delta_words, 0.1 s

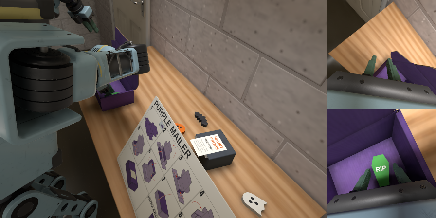R -213 655 809, 41 90 13, 29 1 -96, 63. L -327 425 1035, 33 88 34, 87 -14 -47, 30. Base. Camera 677, 4 67 74, 100 -6 0

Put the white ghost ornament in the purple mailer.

R right 1 up 14 near 2 B500500500
